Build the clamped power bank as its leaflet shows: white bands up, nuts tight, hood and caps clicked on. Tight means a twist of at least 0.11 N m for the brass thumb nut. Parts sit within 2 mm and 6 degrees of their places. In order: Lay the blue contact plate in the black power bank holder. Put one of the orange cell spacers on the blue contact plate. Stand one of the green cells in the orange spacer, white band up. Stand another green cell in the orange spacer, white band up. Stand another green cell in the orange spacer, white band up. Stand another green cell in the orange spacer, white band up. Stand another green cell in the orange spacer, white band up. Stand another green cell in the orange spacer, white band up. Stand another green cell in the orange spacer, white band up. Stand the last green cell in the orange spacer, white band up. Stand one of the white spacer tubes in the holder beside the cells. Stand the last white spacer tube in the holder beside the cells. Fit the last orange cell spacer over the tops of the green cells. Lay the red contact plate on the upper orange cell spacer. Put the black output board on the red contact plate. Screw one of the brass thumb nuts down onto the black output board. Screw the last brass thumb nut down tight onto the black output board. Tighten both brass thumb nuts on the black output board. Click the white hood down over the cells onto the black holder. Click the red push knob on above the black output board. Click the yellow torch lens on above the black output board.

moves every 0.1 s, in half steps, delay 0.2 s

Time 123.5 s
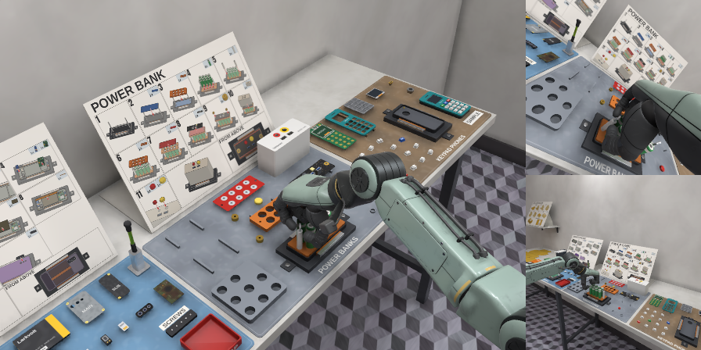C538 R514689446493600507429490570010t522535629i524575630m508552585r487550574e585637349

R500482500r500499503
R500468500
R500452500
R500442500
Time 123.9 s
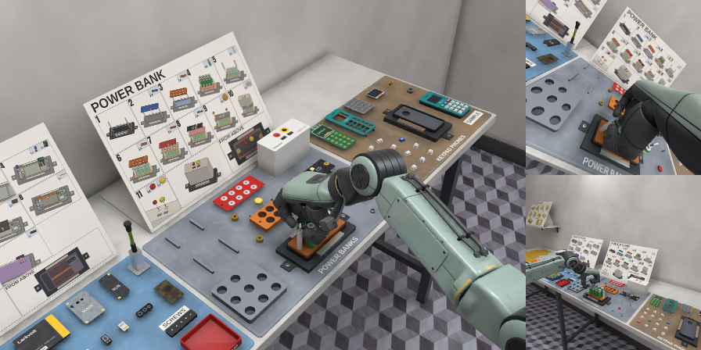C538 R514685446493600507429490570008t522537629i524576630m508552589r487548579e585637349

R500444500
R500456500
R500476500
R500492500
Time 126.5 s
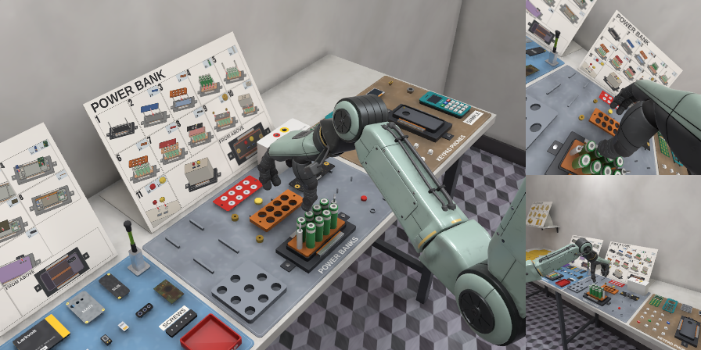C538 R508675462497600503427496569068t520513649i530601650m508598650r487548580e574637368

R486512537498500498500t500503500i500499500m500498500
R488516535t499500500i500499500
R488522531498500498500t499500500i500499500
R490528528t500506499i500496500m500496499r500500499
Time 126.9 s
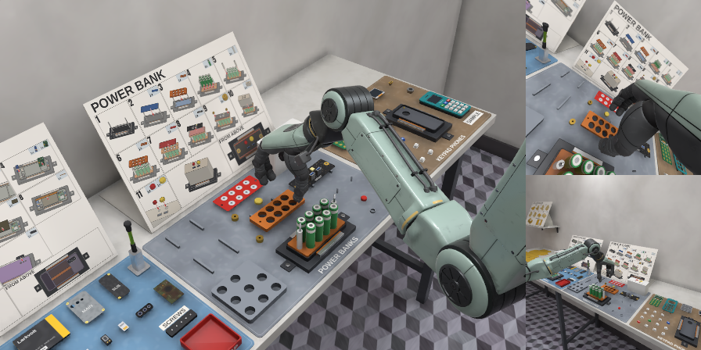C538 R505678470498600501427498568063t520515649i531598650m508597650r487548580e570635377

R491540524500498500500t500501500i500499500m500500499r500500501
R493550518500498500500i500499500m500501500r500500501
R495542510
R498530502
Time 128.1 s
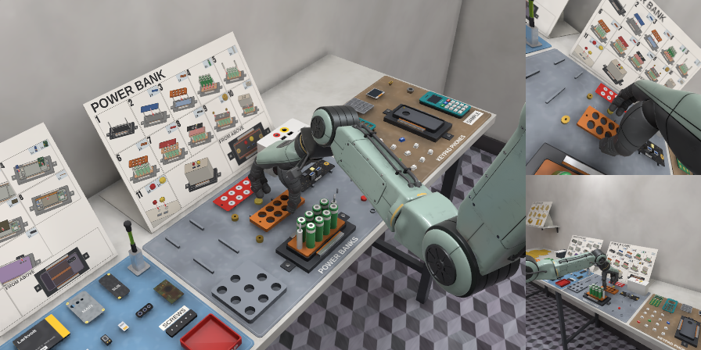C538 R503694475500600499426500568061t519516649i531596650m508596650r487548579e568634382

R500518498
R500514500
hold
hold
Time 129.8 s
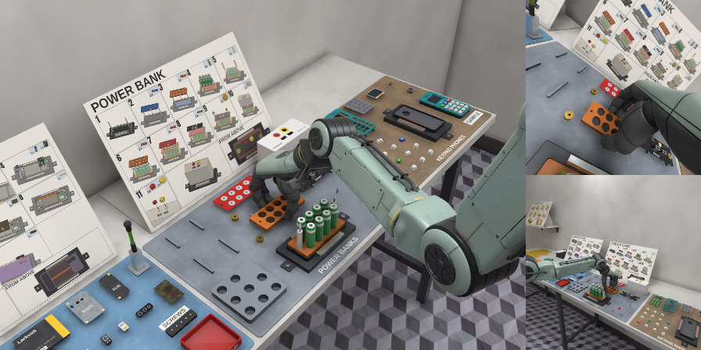C538 R503698475500600500426500568047t519523649i531589650m508589650r487548575e568634382

R502464498r500501497
R506452492m499492498r500501497
R519436479
R536428464r500501497
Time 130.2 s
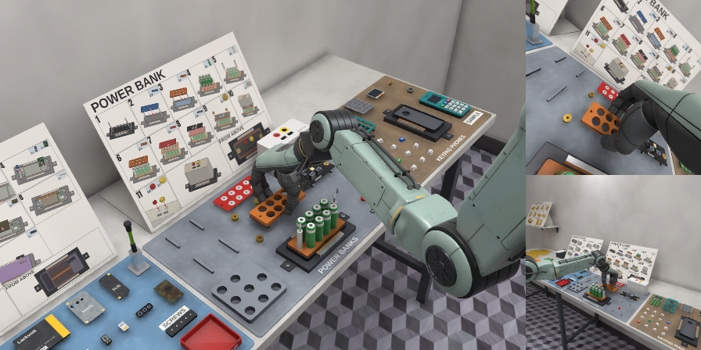C538 R504689474500600500426500568047t519523649i531589650m508589650r487549571e568634381

R551436447500498500500
R562448437
R562460437r500502498
R553472443
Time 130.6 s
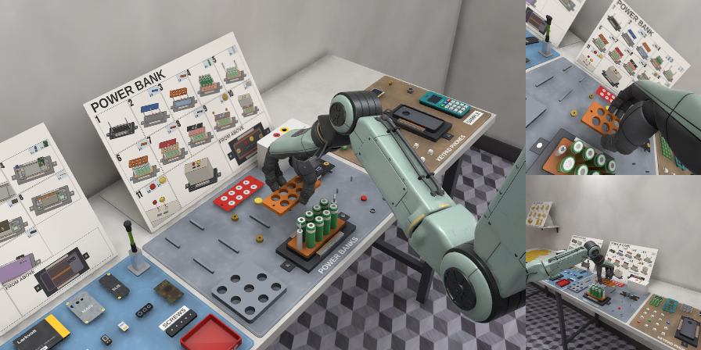C538 R514676464499600501426499567047t519523649i531589650m508589650r487550569e575637370

R536492460496498498500
R519508479
R508508492
hold
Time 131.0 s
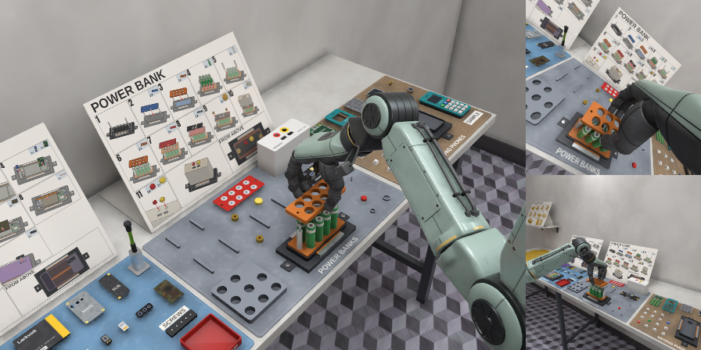C538 R522674455500600500425500567047t519523649i531589650m508589650r487552567e579638361

hold
R500508500500500500500
R500516498502498502500
R500518498
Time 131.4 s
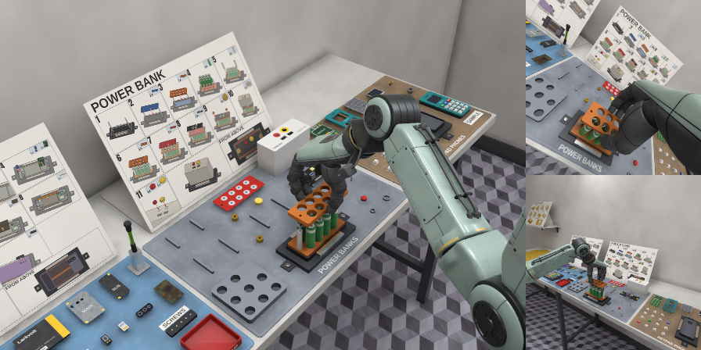C538 R523675454500600500425500567047t519523649i531589650m508589650r487552567e579638361

R500516500
R500514500
R500512500
R500510500
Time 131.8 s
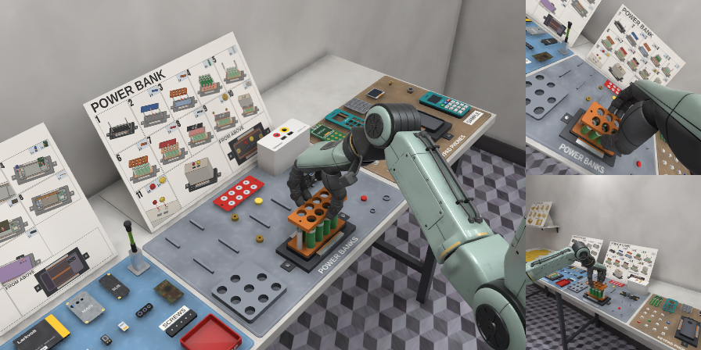C538 R523678454499600500425499566047t519523649i531589650m508589650r487552567e580638359

R500508500
R500508500
R500508500
R500508500
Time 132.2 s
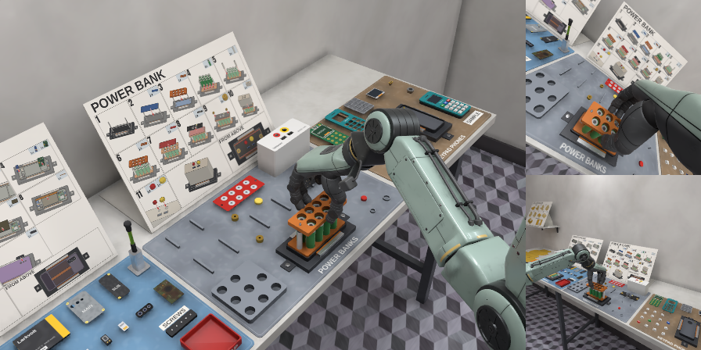C538 R523680454499600500425499566047t519523649i531589650m508589650r487552567e580638359

R500506500
R500504500
hold
hold
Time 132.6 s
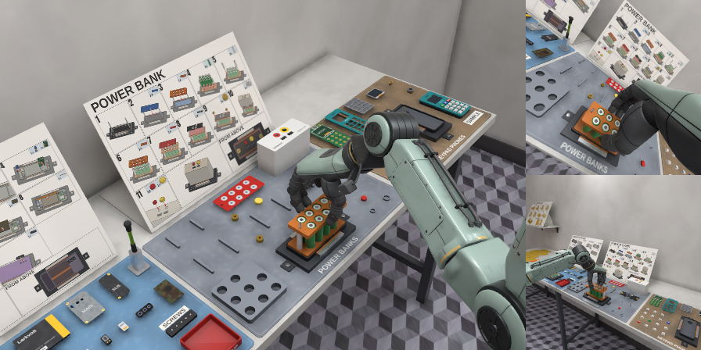C538 R523682454499600500425499566047t519523649i531589650m508589650r487552567e580638359

Rt500508499i500496499m500496499
Rt500499500i500499500m500499500
Ri500501500m500501500
hold
Rt500500499i500501500m500501500
Rt500499500i500502500m500501500
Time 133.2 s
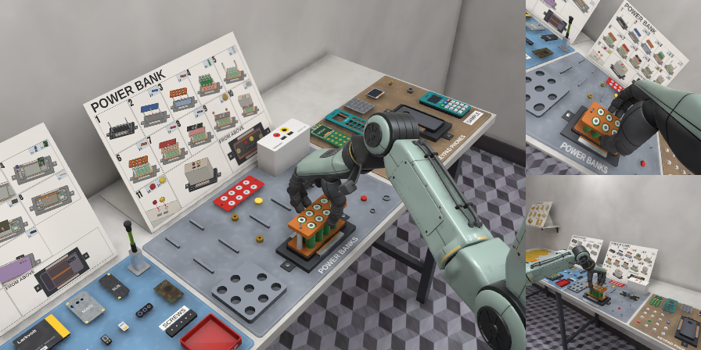C538 R523682454499600500425499566050t519521649i531590650m508590650r487552567e580638359

Rt500495500i500506500m500505500r500500501
Rm500506500r500498505
Rt500497500m500504500r500498506
Ri500501500r500499506
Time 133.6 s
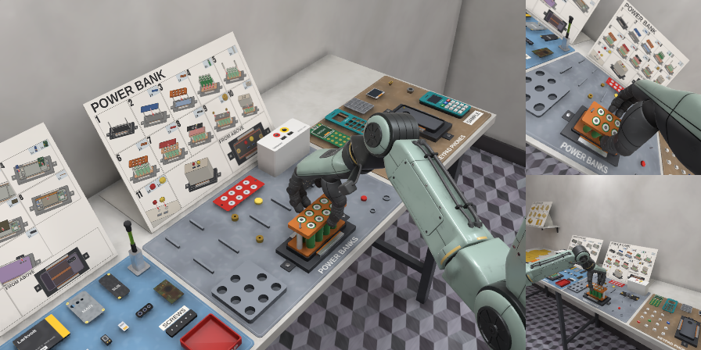C538 R523682454499600500425499566059t519517648i531595650m508595650r487551569e580638359

R500498500r500499507
Rr500499506
R500490500r500499505
R500476500r500499502
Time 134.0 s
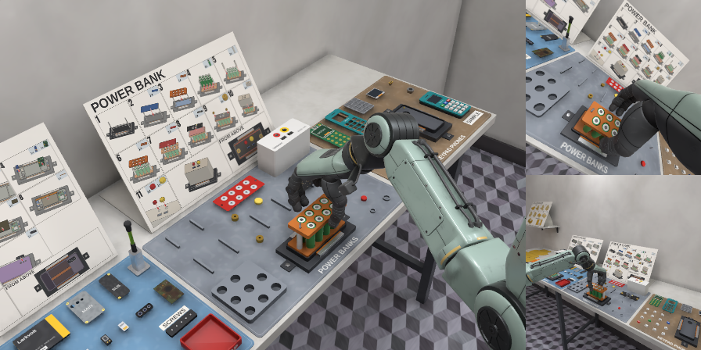C538 R523682454499600500425499566061t519516648i531596650m508596650r487549576e580638359

R500466500
R500464500
R500470500
hold
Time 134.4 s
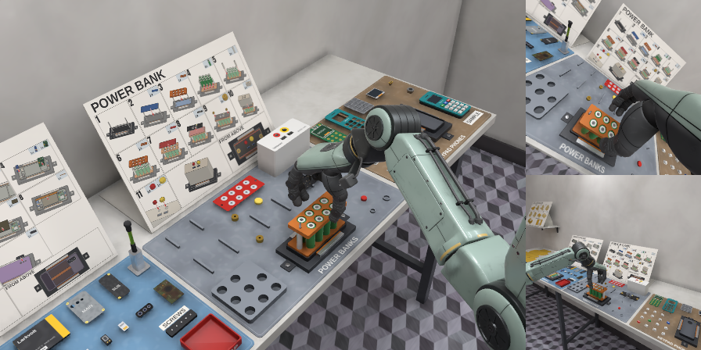C538 R523675454499600501425499566061t519516648i531596650m508596650r487548579e579638360

hold
hold
R500500500
Ri499501500m500499500
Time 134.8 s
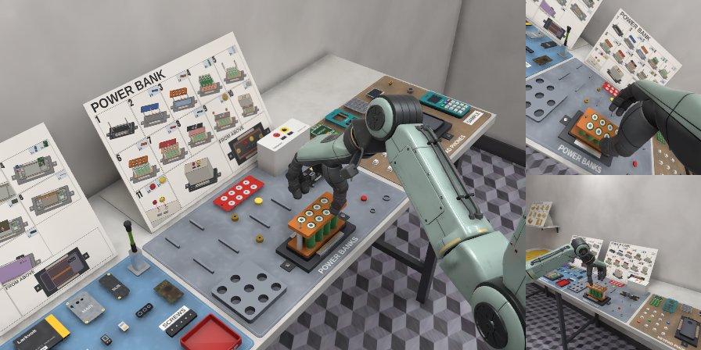C538 R523673454499600500425499566061t519516648i531596650m508596650r487548579e579638360

Rt500493501i497509501m499487494
Rt500483501i494518501m498469477
Rt500476500i493525499m499461455
Rt501478498i493517498m501472451
Ri495510497m502488465
Rt500495499
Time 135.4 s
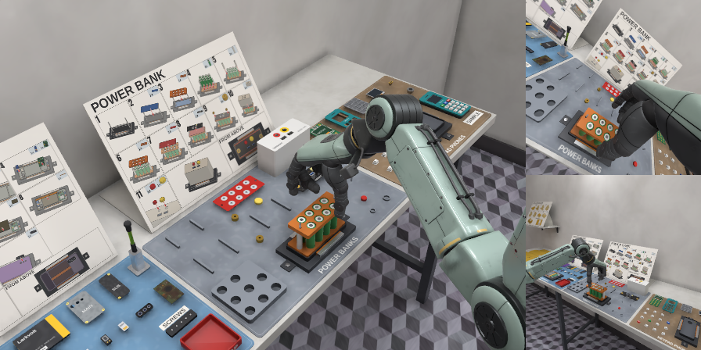C538 R523673454499600500425499566074t519495649i524619650m507558615r487548579e579638360

Rm500500495
hold
hold
hold
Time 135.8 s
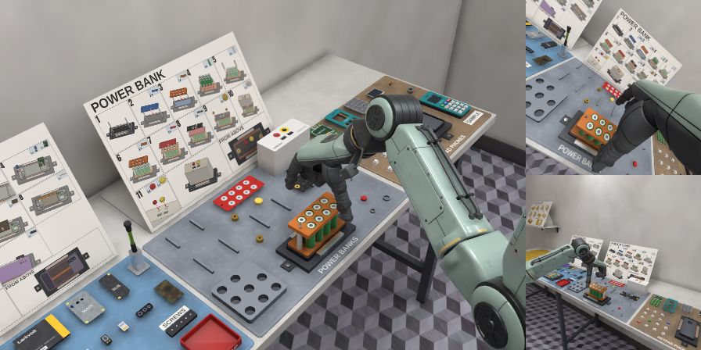C538 R523673454499600500425499566083t519487647i520625648m508552590r487548579e579638360

R496500502t500502501i499498501
R483498513t500505501i499490502
R466498528t500508501i499486502
R450506543t500510501i500486501
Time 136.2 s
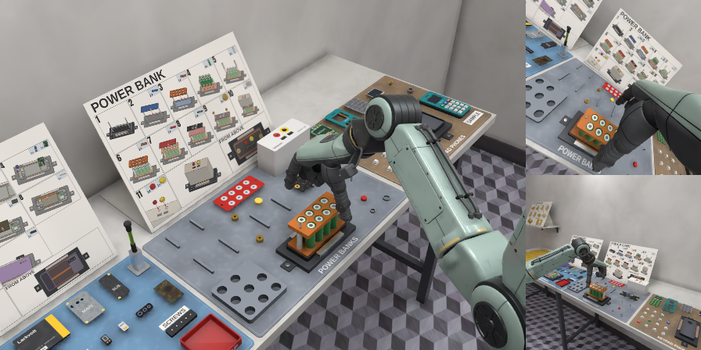C538 R520673456499600500425499566075t519491649i519618650m508553590r487548579e578638362

R439516549t500510500i500490500
R437518553t500510500i500491499
R435518553t500510500i500490494
R435518553t500509498i501490488
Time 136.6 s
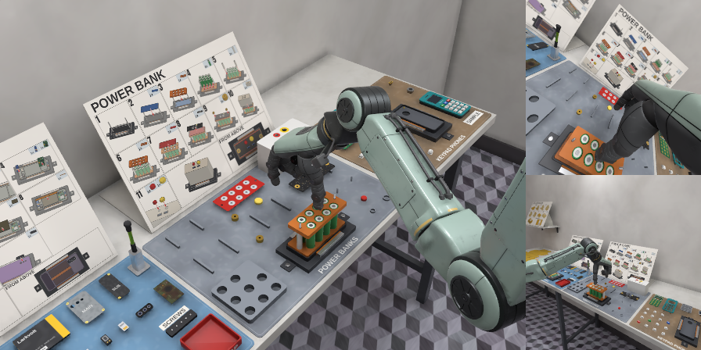C538 R509676466500600500425500566057t519503649i519605650m508553590r487548579e572636374

R437520553502502500500t500509493i500496493
R437520553t501509487i501498493
R435520553t501506499i500497499m500500499
R437524551t500497504i500499498
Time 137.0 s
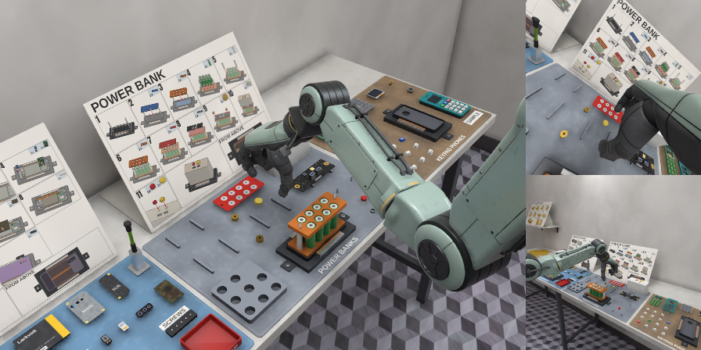C538 R495681478500600500425500566040t520515642i520596640m508553590r487548579e563632387

R441530549t500500498i500500499
R454540538t499504494i500498500
R471548524t500511493i501492499m500500497r500501497
R485544513t500501496i500501500m500500501r500500501
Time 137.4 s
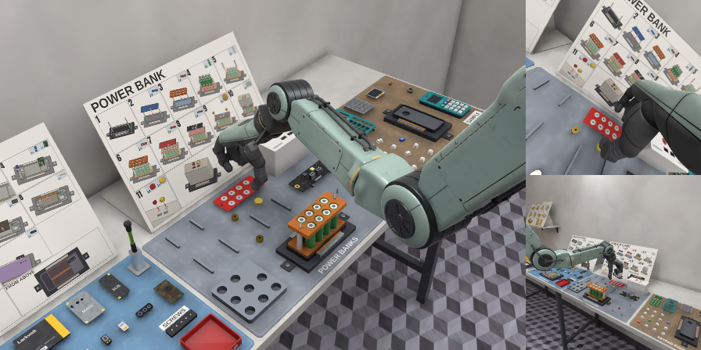C538 R482688488500600499425501566037t521518640i520594638m508553589r487548579e554625399

R496530504t500501500i500499499m501500500r500500499
R502514500t500504500i501496498m500500497r500500497
R502504500500500500500t500497499i500502500m500500501r500500501
hold
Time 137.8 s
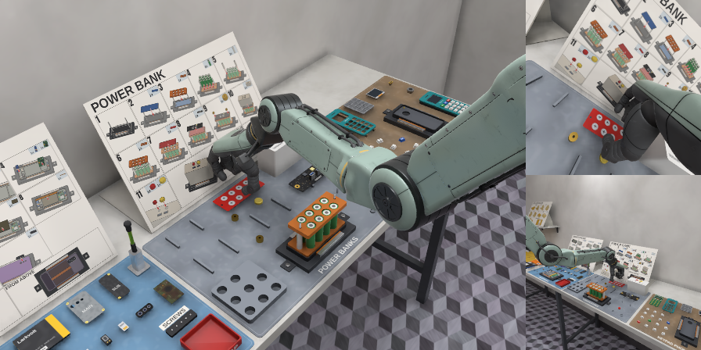C538 R480695490500600500425500566028t520524638i521588637m508553587r487549577e552623402

Ri499506501
R500502500
R500516500
R500532500
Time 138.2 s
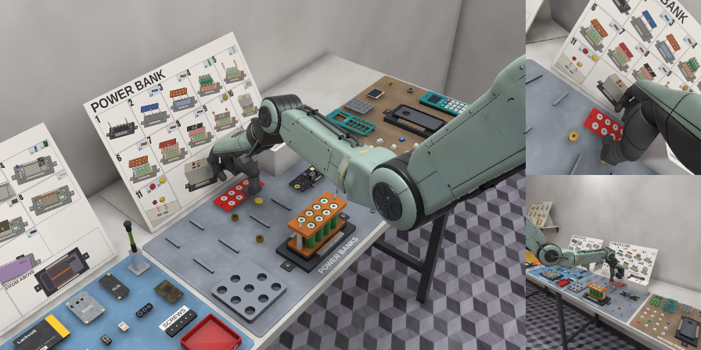C538 R480696490500600500425500566036t520518636i520594638m508552590r487548580e552623402

R498532500
R498526500
R500520498
R502514498
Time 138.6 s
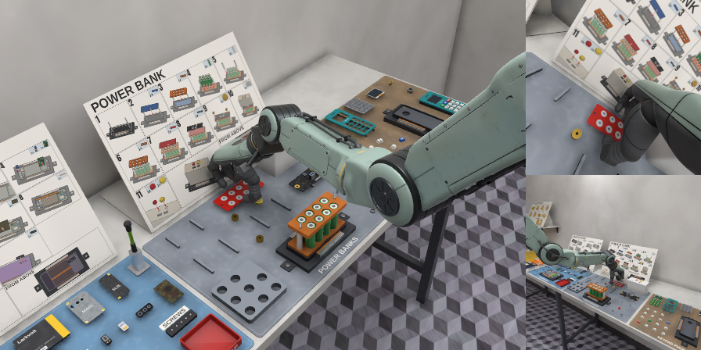C538 R480702490500600500425500566036t520518636i520594638m508552590r487548580e550622404

R502510498
R502510498500500500500
hold
Rt501504494i501497495
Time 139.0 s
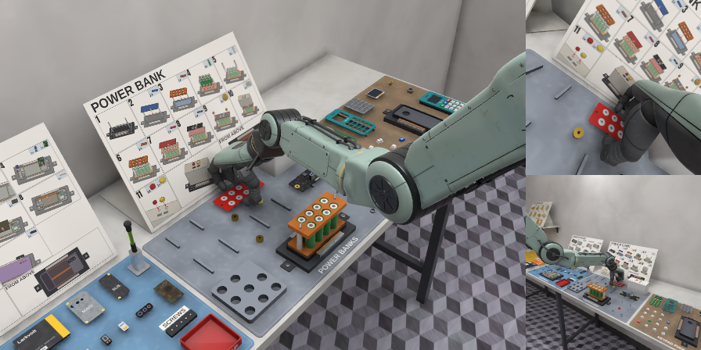C538 R480702489500600500425500566036t520518636i520594637m508552590r487548580e550621404

Rt502506493i502495493
R500508500
Rt501504498i501496498
Rt500501500i500496499
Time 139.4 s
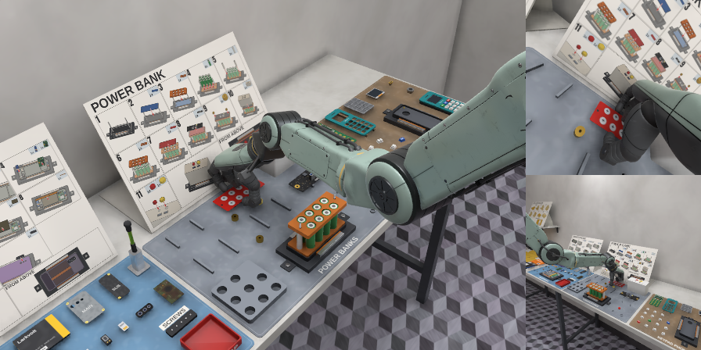C538 R480704489500600500425500566029t522523629i522590631m508552590r487548580e550621404

Rt499498502i500499499
Rt499501502i500497499m500500498r500500498
Rt500502501m500500496r500500497
R500496500t500503499i500497500r500500496
R500488498t501503498m500500497
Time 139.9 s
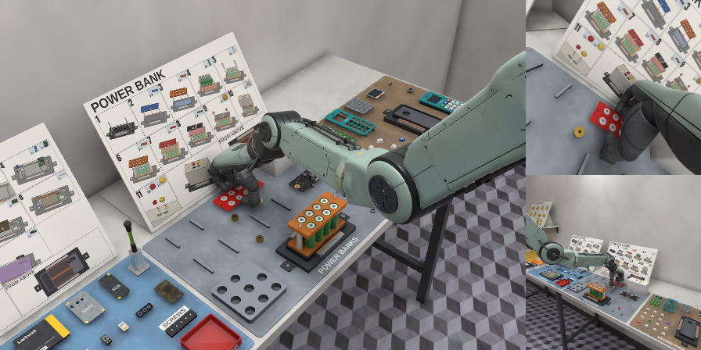C538 R480704490500600500425500566028t521523631i522587630m508553589r487548579e550621404

R504478496i500497499m500500498r500501498
R513468491t501504498i501496499m500500498
R525464477
R540466464r500500499
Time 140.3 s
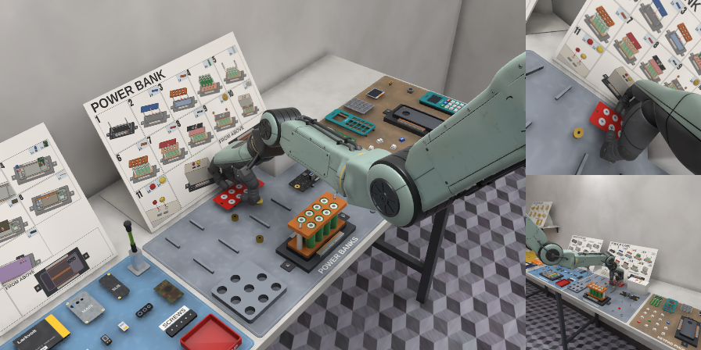C538 R480700489500600500425500566025t522525630i522586630m508553585r487549575e552624401

R553468455
R561468447
R565466441
R572464438
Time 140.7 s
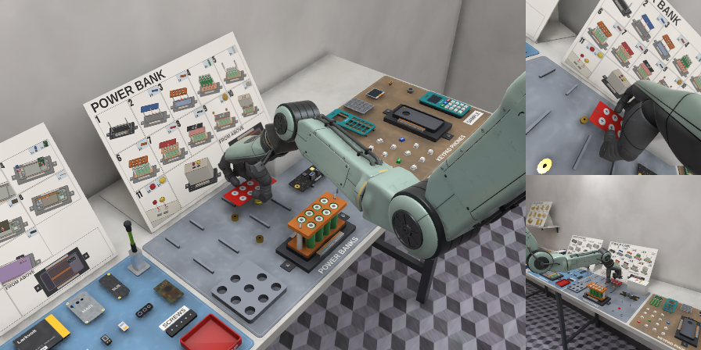C538 R490692481499600501425499566025t522525629i523586630m508553584r487549574e562631388

R574462436
R574462434
R574462436
R567466442
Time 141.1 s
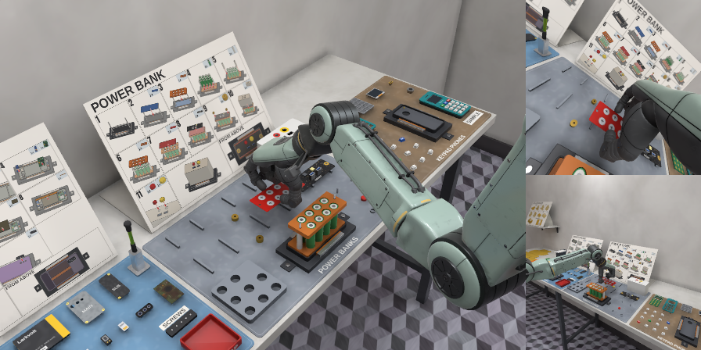C538 R506684467499600501425499566025t522526629i523586630m508553584r487549574e573636372

R559472447
R540492464
R521512483
R508514494
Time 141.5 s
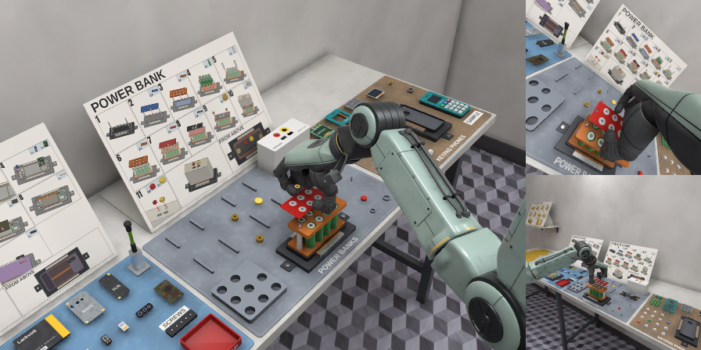C538 R520677454499600501425499566025t522526629i523586630m508553584r487549574e579638359

hold
hold
hold
R498502500500500498500
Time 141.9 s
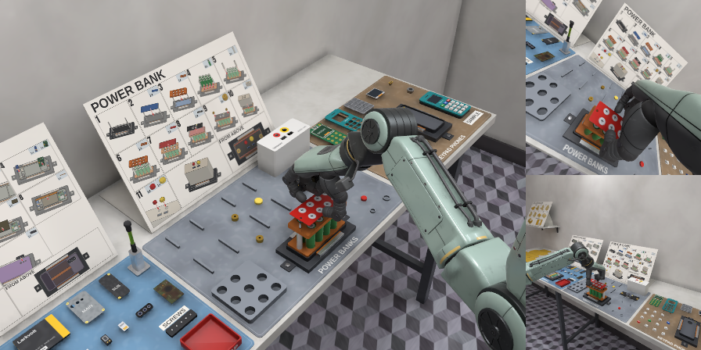C538 R522679453500600500425500566025t522526629i523586630m508553584r487549574e580638358

R498506500502500496500
R498508502504500494500
R498508502504500496500
R498510500502500498500
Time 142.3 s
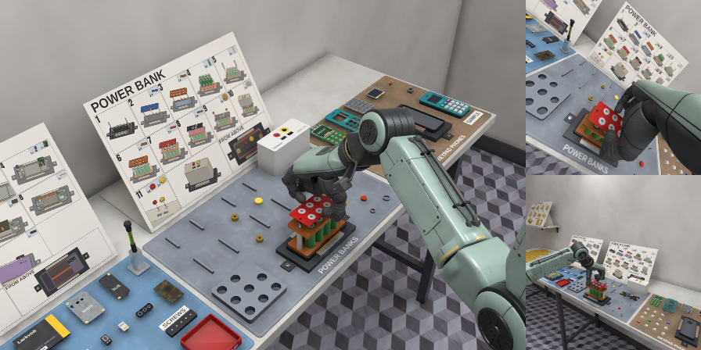C538 R521680453502600502425501566025t522526629i523586630m508553584r487549574e580638358

R500512500502500498500
R500512500
R500512498
R500512498
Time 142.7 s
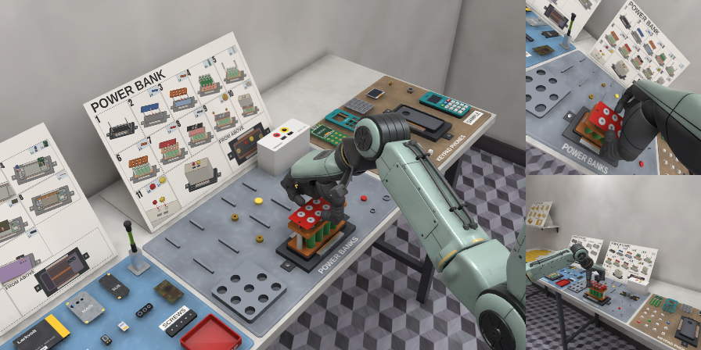C538 R521682453504600503425501566025t522525629i523586630m508553584r487549574e580638358

R500508500
R500504500
hold
hold
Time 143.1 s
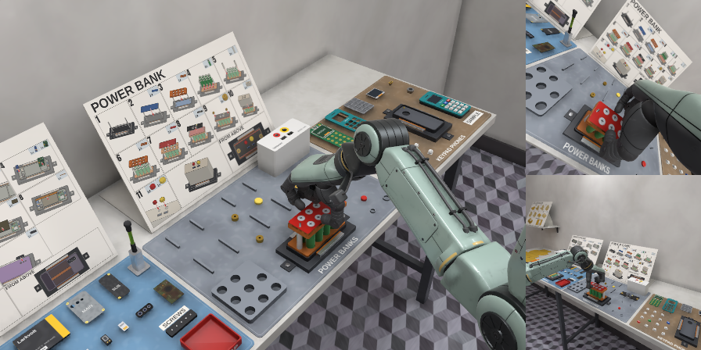C538 R521684453504600503425501566025t522526629i523586630m508553584r487549574e580638357

R500498500t500502499
R500496500t500501500i500499500
R500496500t500499500i500501500
R500496500
R500494500t500498500i500502500
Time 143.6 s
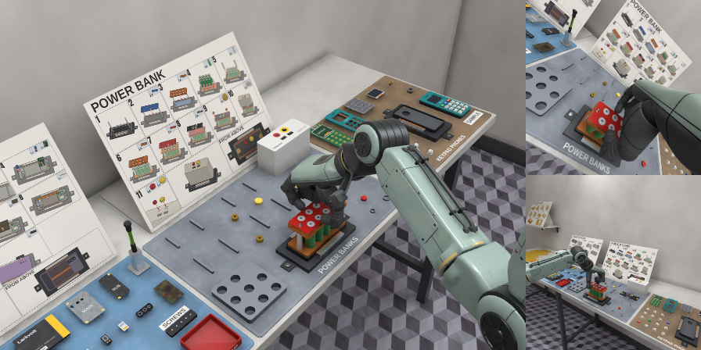C538 R521684453504600503425501566025t522525629i523586630m508553584r487549574e580638357

R500494500
R500494500t499496502i499503501
R500494500t496494507i498506506m500500502r500500502
R500484500t498495506m500500504r500499503
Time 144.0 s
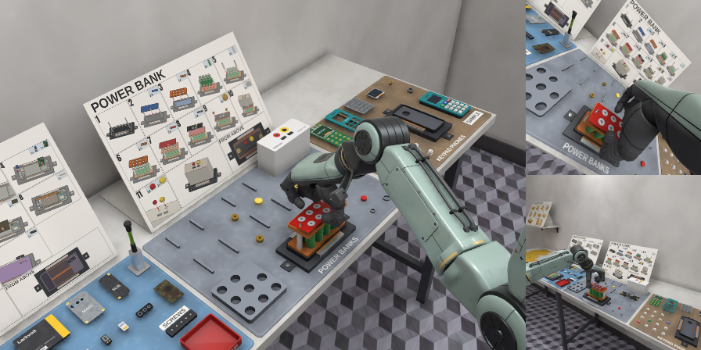C538 R521683453504600503425501566028t522524629i523588630m508553584r487549574e580638357

R500474500t497498503m500500504r500499504
R500470500t499500501m500500503
R500470500m500500502r500500502
R500482500t501500500
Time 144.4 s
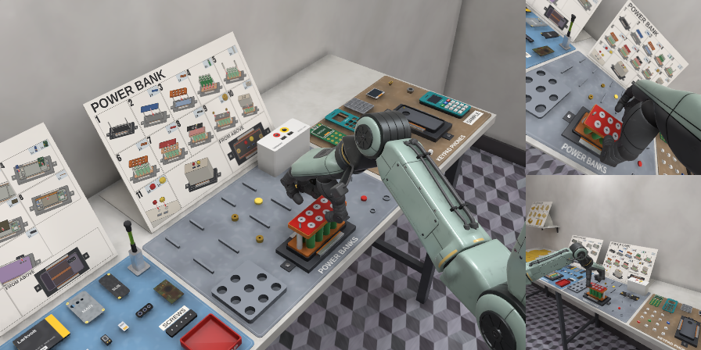C538 R521678453504600503425500566036t519518635i521593636m508552588r487548578e580638358

Rt502500500r500500501
hold
Rt501500500
Ri500500501
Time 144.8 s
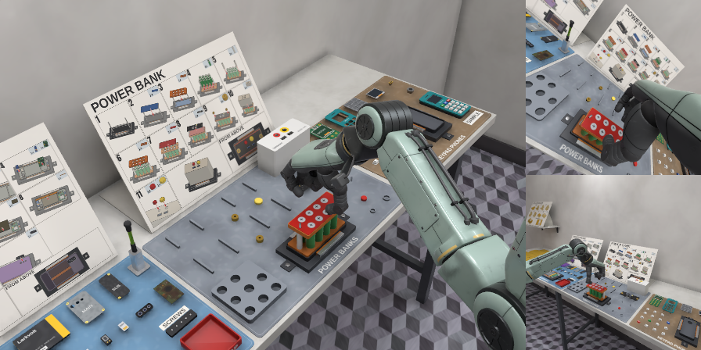C538 R521675453504600503425501566035t520519636i521593636m508552589r487548579e580638359

Rt501497503i500504505m500500505
Rt502488510i502514512m499505526
Rt501479512i503525512m498532551
Rt496475508i508525506m500561552
Rt499482503i507512502m502564532
Rt500490499i506506499m502540508
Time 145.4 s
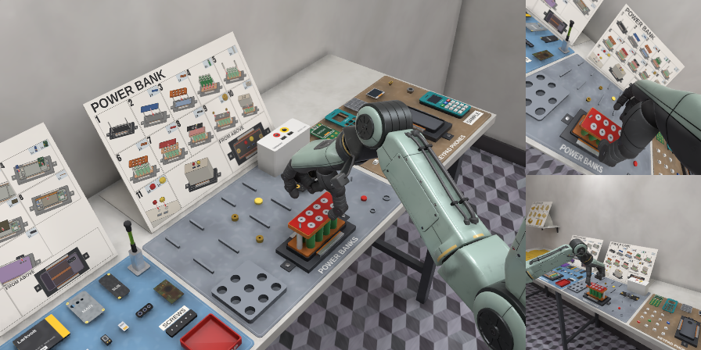C538 R521675453504600503425501566071t522502647i523615650m506568631r487548579e580638359

Rt500496499m501519500
hold
Ri501501500
Rt500503501i501495501m500497500
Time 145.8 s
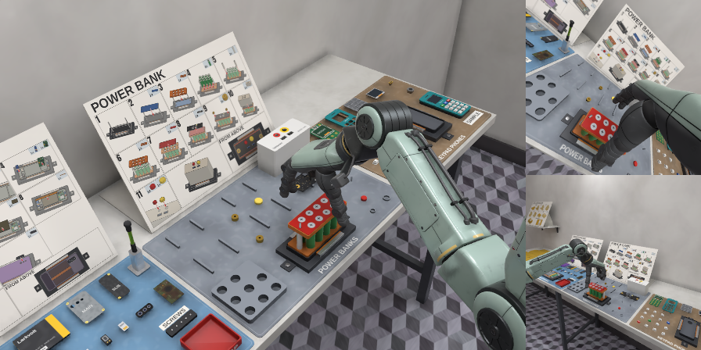C538 R521675453504600503425501566115t520487648i530625649m508623650r487548579e580638359

Rt500507501i500491501m500493500
Rt500510501i500489501m500490500
Rt500511500i500490500m500490500
Rt500510500i500490500m500489500
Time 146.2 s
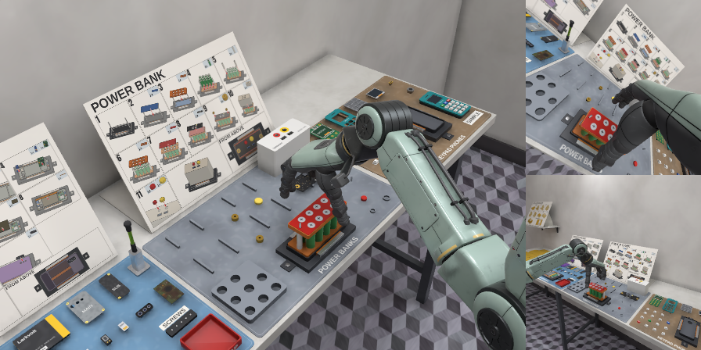C538 R521675453504600503425501566108t519492649i531618650m508620650r487548579e580638359

Rt500510500i500489500m500489500
Rt500510500i500489500m500489500
Rt500511500i500489500m500489500
Rt500511500i500490500m500489500
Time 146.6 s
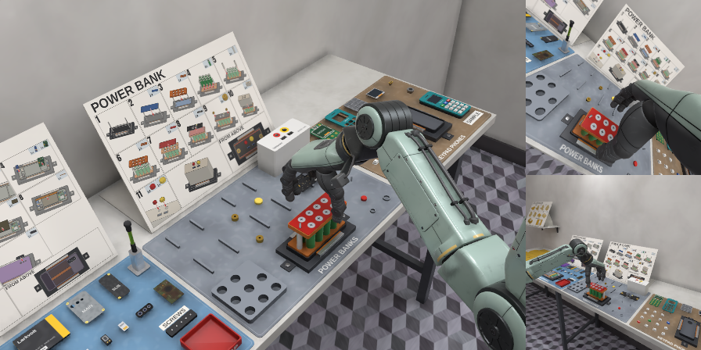C538 R521675453504600503425501566081t519505649i531605650m508606650r487548579e580638359

Rt500510500i500490500m500489500
Rt500510500i500489500m500489500
Rt500509500i500489500m500489500
Rt500509500i500489500m500489500
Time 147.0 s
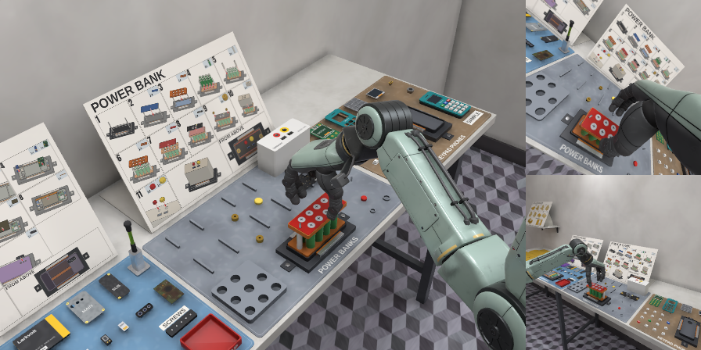C538 R521675453504600503425501566055t519518649i531591650m508592650r487548579e580638359

Rt500510500i500489500m500489500
Rt500510500i500494500m500495500
Rt500511500i500495500m500495500
Rt500501499i500497499m500498499
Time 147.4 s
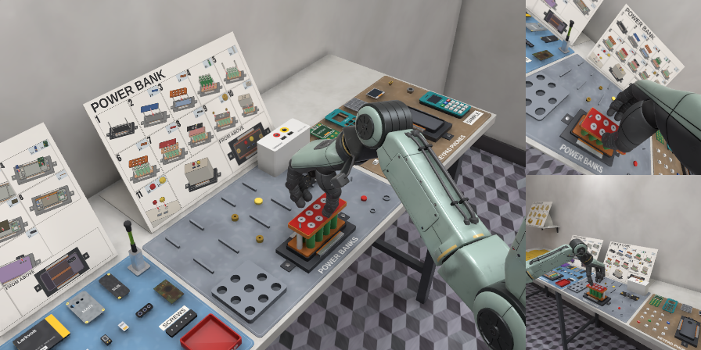C538 R521675453504600503425501566029t519530649i531577650m508579650r487548579e580638359

Rt501504499i500494499m500494499r500500498
Rt500501500i500499500m500498500r500500501
Rt500502500i500499500m501500500r500500501
Rt501508498i499498499m500498499r500500499
